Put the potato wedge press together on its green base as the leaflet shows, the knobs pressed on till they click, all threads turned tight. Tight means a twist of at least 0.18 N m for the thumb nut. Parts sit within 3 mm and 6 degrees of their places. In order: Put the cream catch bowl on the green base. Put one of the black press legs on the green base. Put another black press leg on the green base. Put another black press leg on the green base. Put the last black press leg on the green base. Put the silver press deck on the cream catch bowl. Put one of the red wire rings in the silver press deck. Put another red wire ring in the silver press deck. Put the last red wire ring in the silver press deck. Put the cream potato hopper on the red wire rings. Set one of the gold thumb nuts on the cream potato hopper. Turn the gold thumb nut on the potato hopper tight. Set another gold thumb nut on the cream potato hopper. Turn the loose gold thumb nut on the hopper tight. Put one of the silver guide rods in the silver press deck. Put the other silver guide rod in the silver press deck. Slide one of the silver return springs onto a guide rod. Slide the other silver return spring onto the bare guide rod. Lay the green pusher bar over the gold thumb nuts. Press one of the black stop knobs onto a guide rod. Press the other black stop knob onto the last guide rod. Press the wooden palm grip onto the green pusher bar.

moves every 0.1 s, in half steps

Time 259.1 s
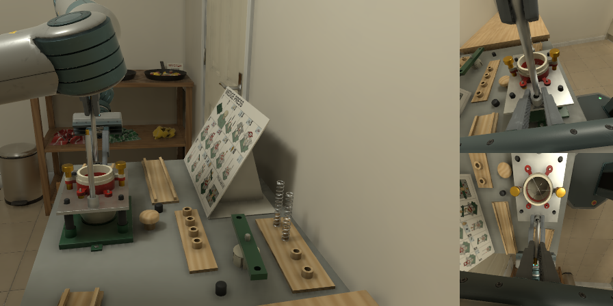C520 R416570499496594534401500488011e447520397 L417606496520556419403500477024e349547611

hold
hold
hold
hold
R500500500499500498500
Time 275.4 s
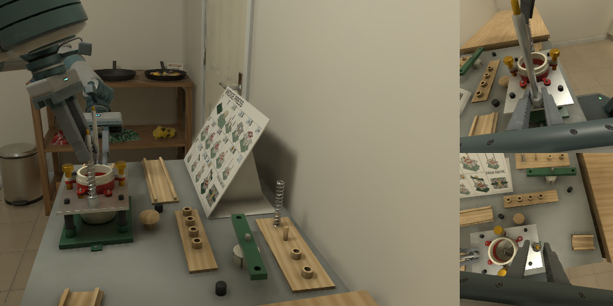C520 R428580451535594498495500400030e441503377 L417606496520556419403500477024e348547611

R497462499
R498440497
R498426497
R506422498500504500500
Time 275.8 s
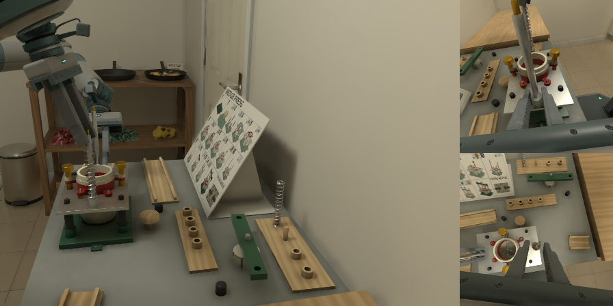C520 R428569451535594498495500400030e438497375 L417606496520556419403500477024e349547611

R517424500499510503500
R548444506501526509500e490484492
R586476511504546517500e505510504
R617508519507564524500e521534512
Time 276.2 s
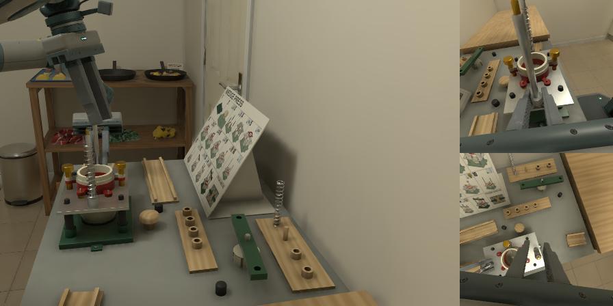C520 R439561453527596494476500403030e436494374 L417606496520556419403500477024e349547611

R631528524511574526500
R634538525514582527500
R630542527517586525500
R627544526522588521503
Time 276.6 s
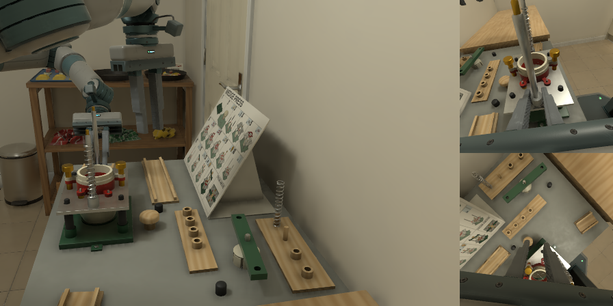C520 R462567458505600494431499427033e441503378 L417606496520556419403501477024e349547611

R627546529525588519500
R626546532529588514500e520554522
R628546534531588510500
R632546533532588504503
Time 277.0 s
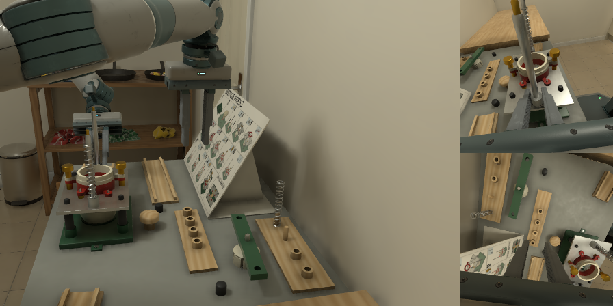C520 R486575464496599511403499474037e445513382 L417606496520556419403500477024e348547611

R635550533533588502500
R640552534533586499500
R643554535533584494500
R644556532529578490500
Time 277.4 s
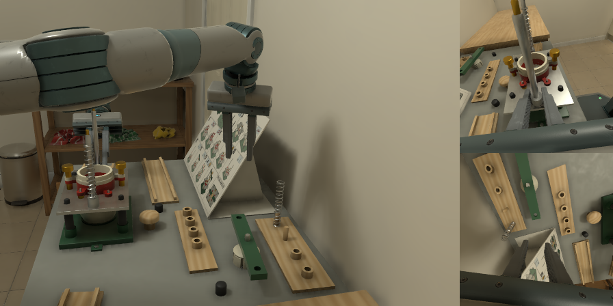C520 R511585470507595530404499526036e448523387 L417606496520556419403500477024e348547611

R640556530525572487500
R622554525519556489500
R593548519512532492500
R558534511505514494500
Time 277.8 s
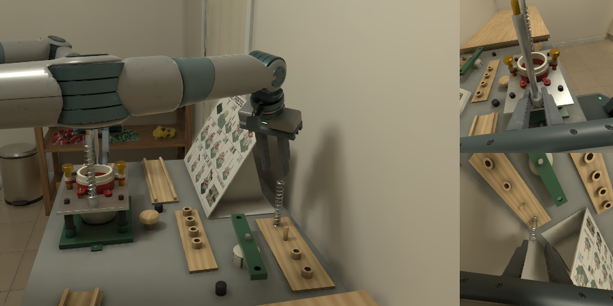C520 R532594474521591535416498554036e449533397 L417606496520556419403500477024e348547611

R526518506
hold
R499500498
hold
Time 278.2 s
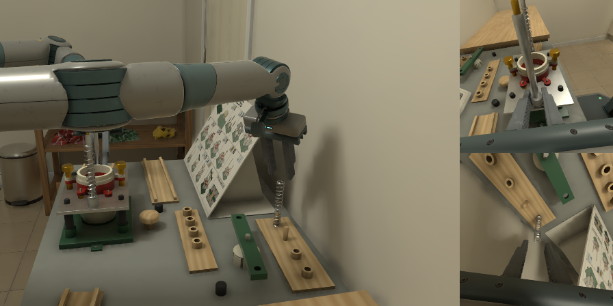C520 R534596475522591535416500555036e449535401 L417606496520556419403500477024e348547611

hold
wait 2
R494498499
hold
hold
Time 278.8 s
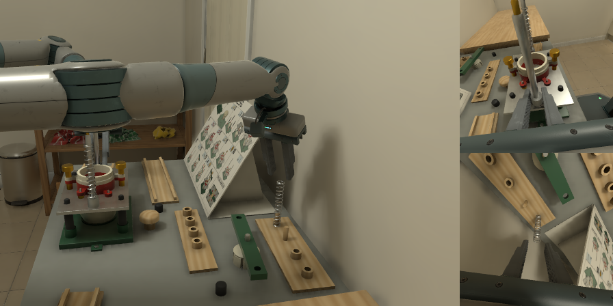C520 R534596475523591535416500555036e449535400 L417606496520556419403500477024e348547611

hold
R498514497
R498528497501500497500
R498544497
R498548497
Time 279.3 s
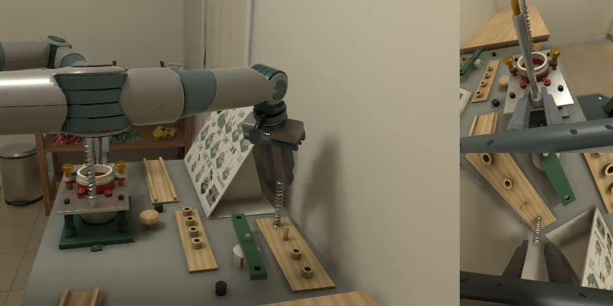C520 R534599475523591535416500555036e450537399 L417606496520556419403500477024e348547611

R498546497
R496536498
R496520498
hold
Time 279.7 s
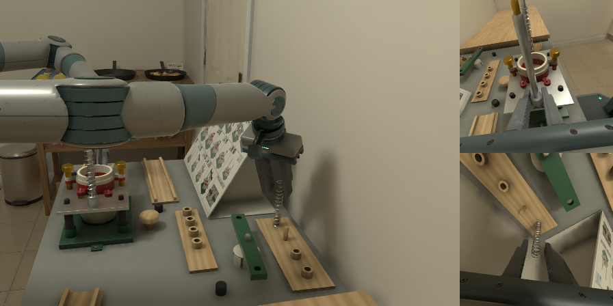C520 R534607475524591535416501555036e450541399 L417606496520556419403500477024e348547611

hold
R499498498500500500473
hold
hold
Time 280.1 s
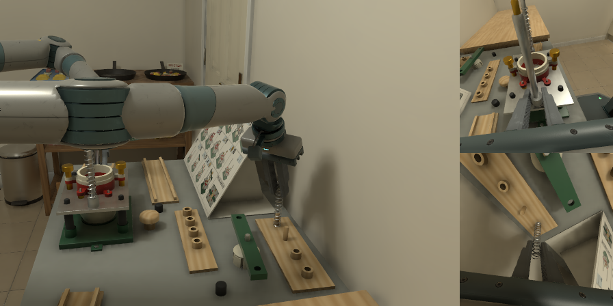C520 R534608475524591535416501555018e450541399 L417606496520556419403500477024e348547611

R496498498
hold
hold
hold
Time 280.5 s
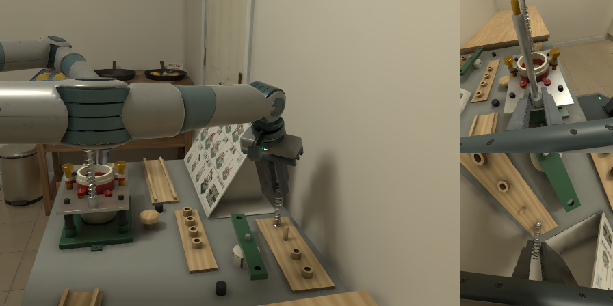C520 R534608475524591535416501555018e450541399 L417606496520556419403500477024e348547611

R498476497
R498452497
R496430498
R490424500
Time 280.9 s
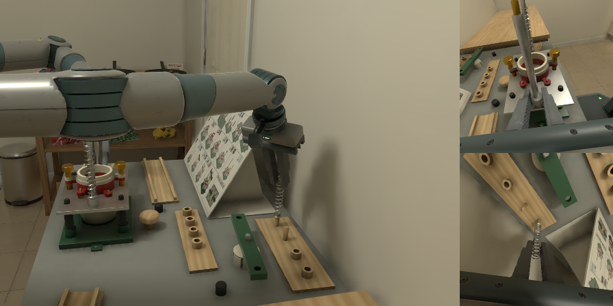C520 R533600475524591535416501555018e450538399 L417606496520556419403500477024e348547611

R462420502500494500500e498452480
R429418503501488502500e496440452
R399418504501482502500e492442428
R381420504501478502500e490446429
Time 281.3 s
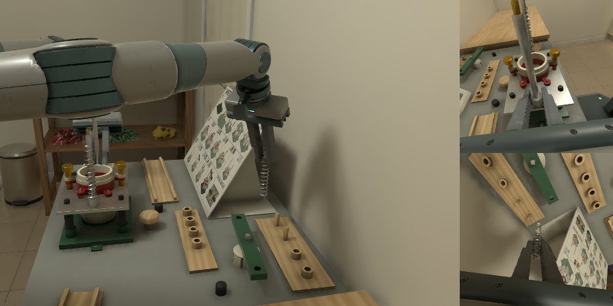C520 R521585476521590537413501548018e449527390 L417606496520556419403500477024e348547611

R374424507501474502500
R370426509499474503500
R367428512499472503500
R367428512499472503500
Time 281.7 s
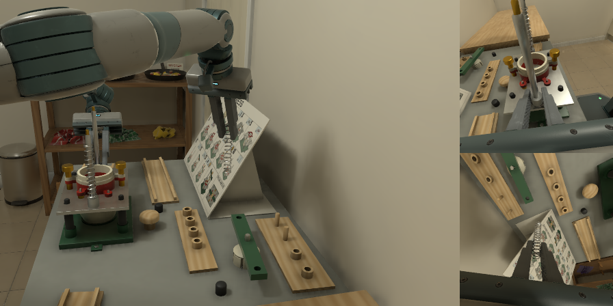C520 R501574478516591539407501536018e446518378 L417606496520556419403500477024e348547611

R367430512501470502500
R365430513501470502500e484460477
R365432513501470502500
R365432515499470503500
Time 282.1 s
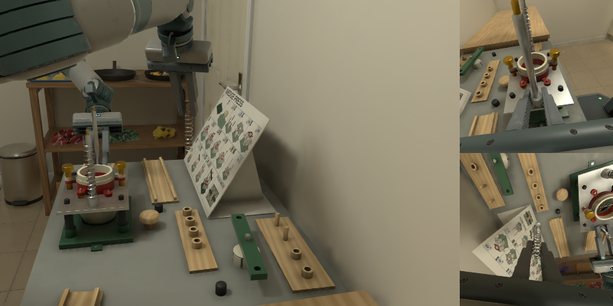C520 R477562480509590542402501519018e442510372 L417606496520556419403500477024e348547611

R366432517499470503500
R366434517499470503500
R366434520501472502500e486460507
R365434523501472502500
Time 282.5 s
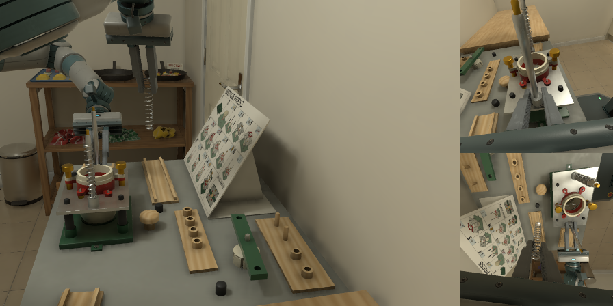C520 R454550483501591542400500501018e440503372 L417606496520556419403500477024e348547611

R364436525501474502500
R367438529498474501500
R369440535500476500500
R376446542501478502500
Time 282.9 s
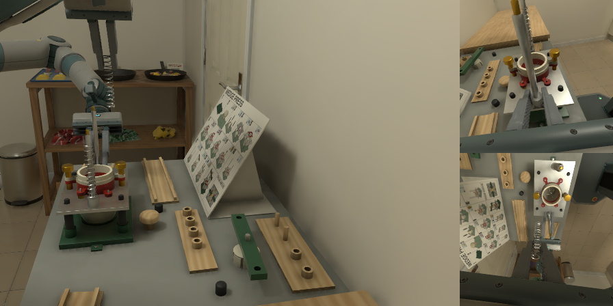C520 R427538490494591542401501484018e437494377 L417606496520556419403500477024e348547611

R401464551501486502500e488462560
R433488554
R466516538
R485534517
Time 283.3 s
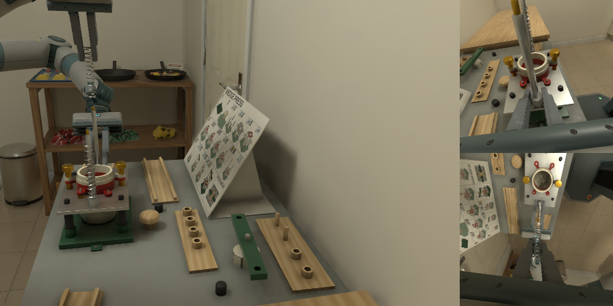C520 R416536498491591541402500480018e435489387 L417606496520556419403500477024e349547611

R496528501
R499514496
hold
hold
hold
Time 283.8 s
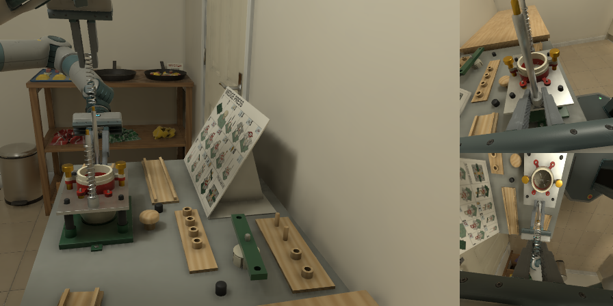C520 R416540498491591541402500480018e436491387 L417606496520556419403500477024e349547611

hold
hold
R501498497
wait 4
R499502498
R499504498
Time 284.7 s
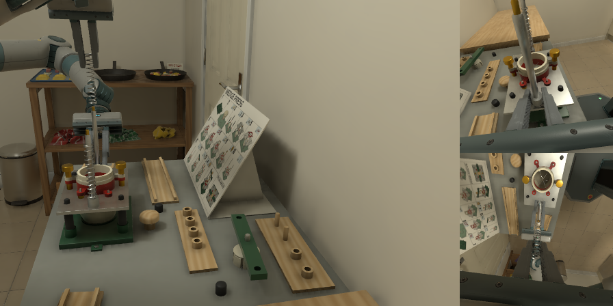C520 R416540499491591541402500480018e436491387 L417606496520556419403500477024e349547611

R499508498
R498510497
R498512497
R498512497
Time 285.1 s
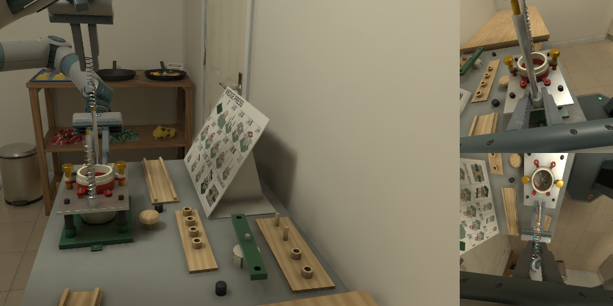C520 R416542499491591542402500480018e437492387 L417606496520556419403500477024e349547611

R499512498
R499512498
R498512497
R498510497
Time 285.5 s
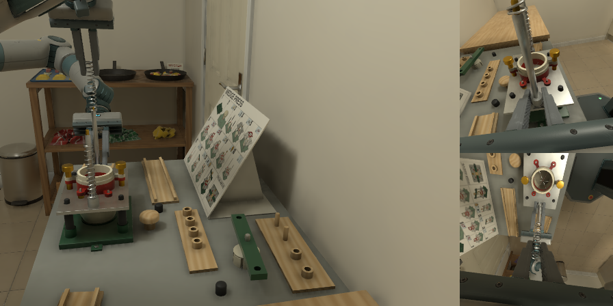C520 R416545499491591541402500480018e437493388 L417606496520556419403500477024e349547611

R498506497
hold
hold
hold
R499514498
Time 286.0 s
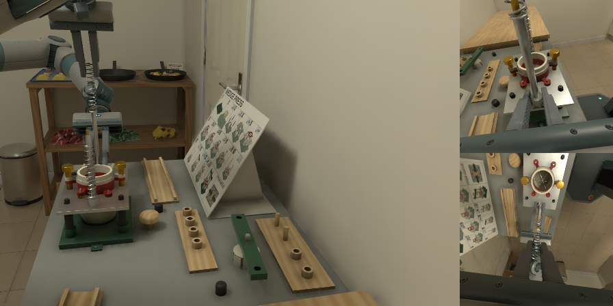C520 R416545499491591541402500480018e437493387 L417606496520556419403500477024e349547611

R501530497
R501550497
R499562496
R498574497e514532500
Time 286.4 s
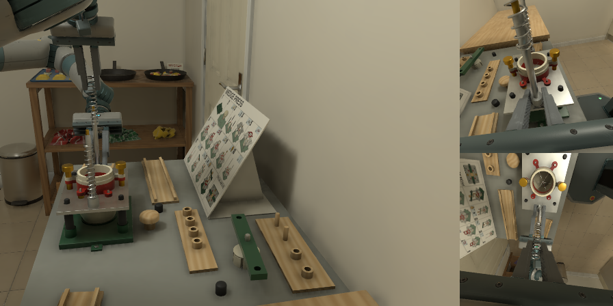C520 R417555499491591541402500480018e439497387 L417606496520556419403500477024e349547611

R498578497
R498580497
R499580498
R498574497
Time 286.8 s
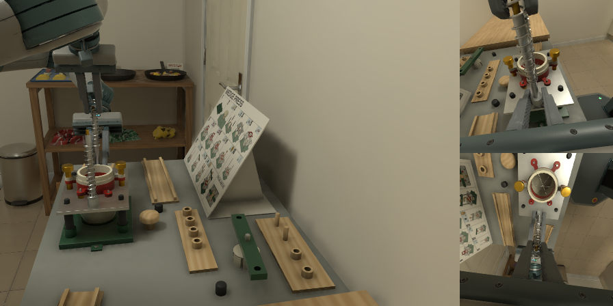C520 R417568499491591541402500480018e442503388 L417606496520556419403500477024e349547611

R498566497
R498552497
R499540498
R499524498
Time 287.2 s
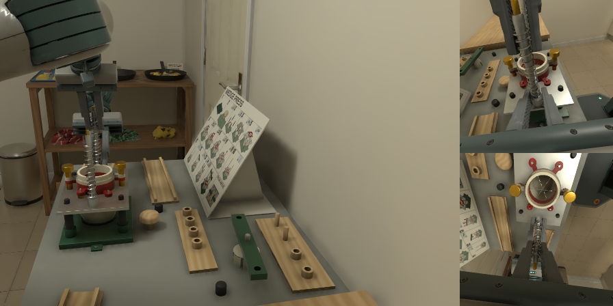C520 R417579499491591541402500480018e444509389 L417606496520556419403500477024e348547611

R498510497500498500500
R498500497
hold
hold
R499498498500500500513
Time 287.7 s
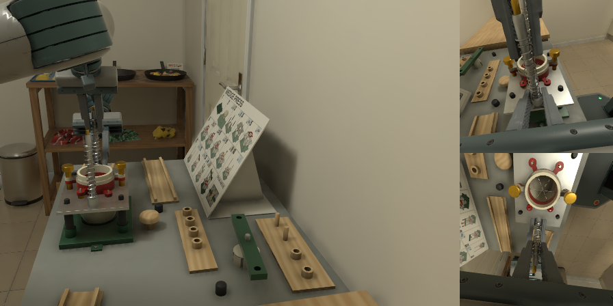C520 R416580498491591541402500479018e445510389 L417606496520556419403500477024e349547611

hold
hold
hold
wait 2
R499486498
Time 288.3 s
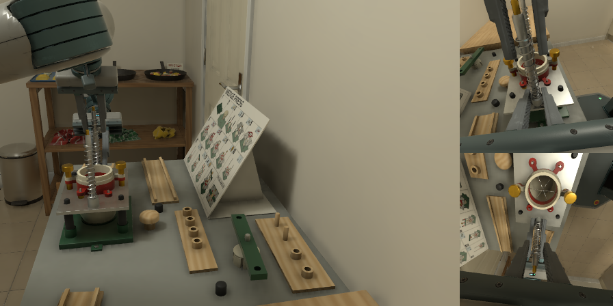C520 R416580499491591541402500479031e445510389 L417606496520556419403500477024e349547611

R499464498e493478497
R499442498
R498430497
R503428493
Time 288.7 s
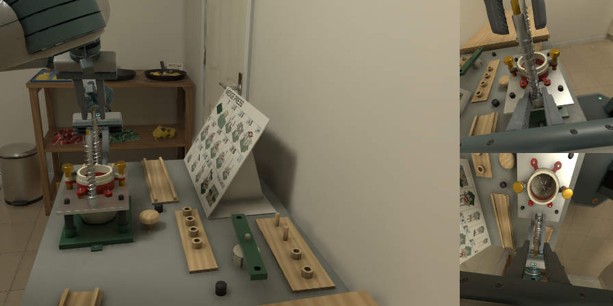C520 R417570499491591541402500479031e443505388 L417606496520556419403501477024e349547611

R509430489499500498500
R533452477496502498500
R567486456493502497500
R596522439489502498500
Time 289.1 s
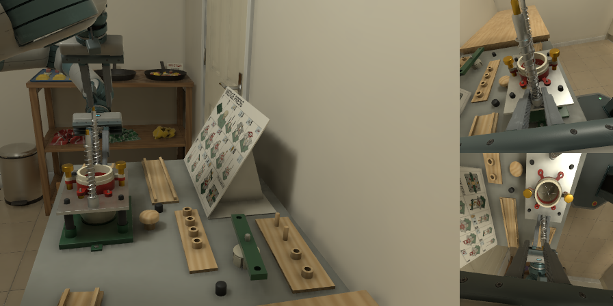C520 R424563494492592539402501480031e441502384 L417606496520556419403501477024e349547611

R611544428487502499500e509540450
R615552428486502497500
R615554428485502496500
R614554426484502494506
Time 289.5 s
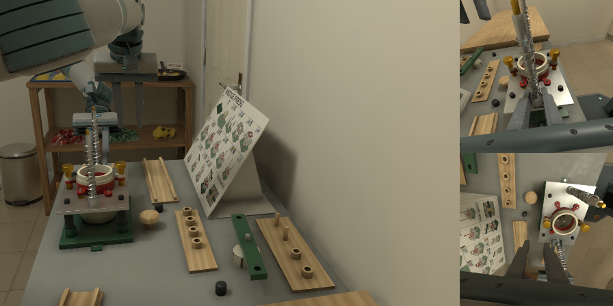C520 R443571483493595532402500480031e443509376 L417606496520556419403500477024e348547611

R613556427482502495500
R613558427482502495505
R613560427482502495500
R613560427482502495505e507528500
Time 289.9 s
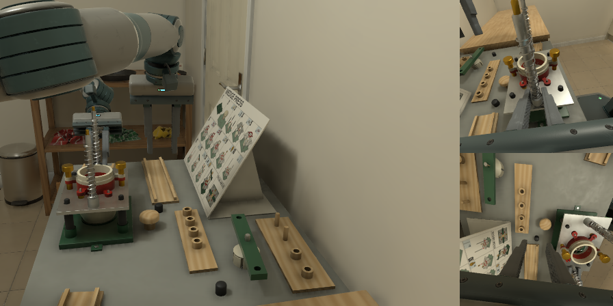C520 R466583468495598521402499481047e444516373 L417606496520556419403500477024e348547611

R613560427482502495500
R611560428482504495503
R611562428484504494500
R609564429484502494500
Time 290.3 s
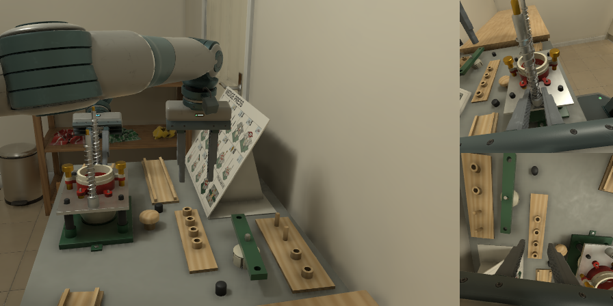C520 R486595455497599510401499483050e446522374 L417606496520556419403500477024e348547611

R610564431484502494500
R607564433485502496500
R604564436487502495500
R588558444
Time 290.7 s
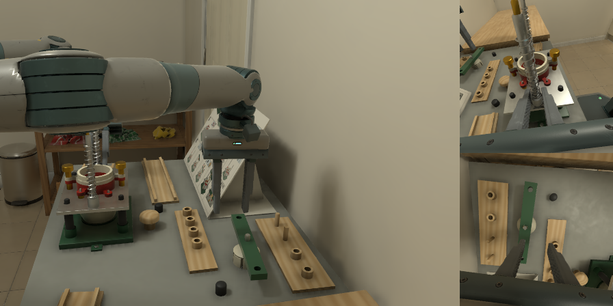C520 R506607443499600502401499484050e448529379 L417606496520556419403500477024e348547611

R568550458495500496500
R542534473
hold
R507504495
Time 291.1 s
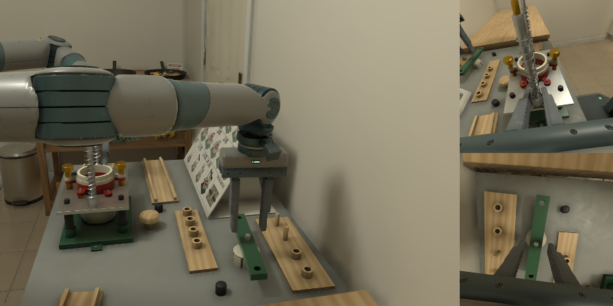C520 R513613439499600500401500484050e449535383 L417606496520556419403500477024e348547611

hold
hold
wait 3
R497496499
hold
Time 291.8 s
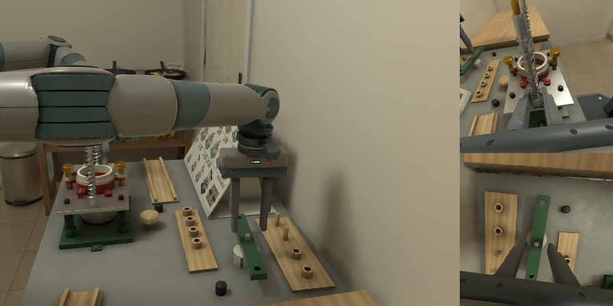C520 R513613439500600500401500484050e449535383 L417606496520556419403500477024e348547611

hold
R497498499
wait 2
R497512499
R497526499
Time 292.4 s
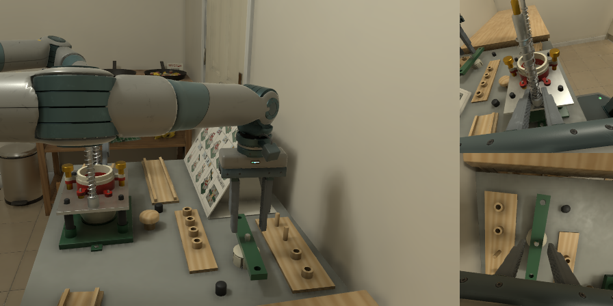C520 R513614439500600500401500484050e449535383 L417606496520556419403500477024e348547611

R497540499
R499544498
R499540498
R499532498499500498500
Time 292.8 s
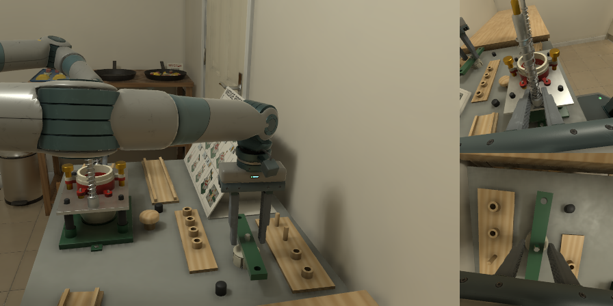C520 R513621439500600500401500484050e449539383 L417606496520556419403500477024e348547611

R497520499
hold
R497500499500500500500
R499498498500500500471
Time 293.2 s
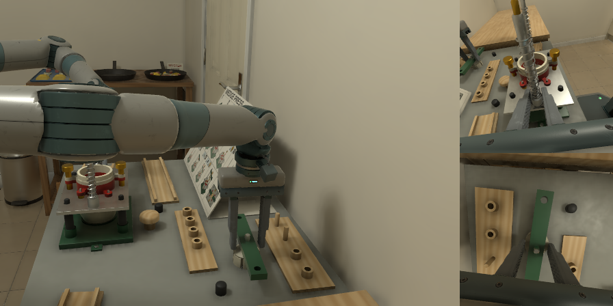C520 R513623439500600500401500484050e449540384 L417606496520556419403500477024e348547611

hold
hold
hold
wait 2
R493470500
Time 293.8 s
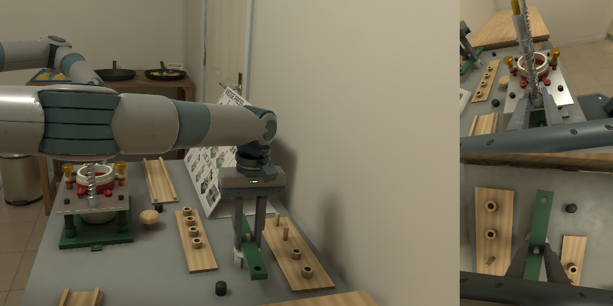C520 R513623439500600500401500484031e449541384 L417606496520556419403500477024e348547611

R485440503e498462497
R463404513
R435388523500498500500
R411384532
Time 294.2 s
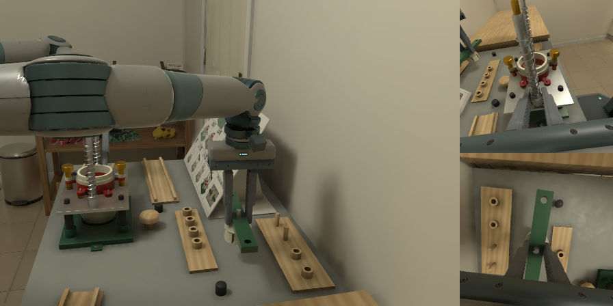C520 R506607442501600499401501483031e448531380 L417606496520556419403500477024e348547611

R397390537501496502500
R387400541501496502500
R383406545
R376410546499496503500e484438499
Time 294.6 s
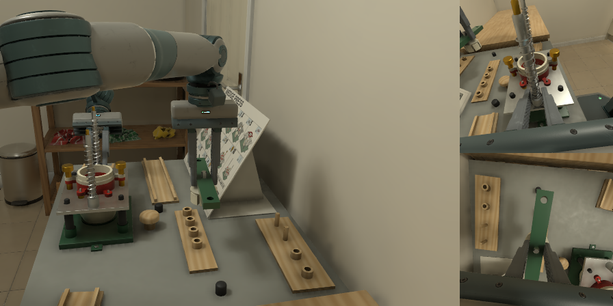C520 R489592449501600500402501482031e445519375 L417606496520556419403500477024e348547611

R374414546499496503500e485440506
R372418547501496502500e485440513
R370424548501496502500e484444519
R370426548e484444526
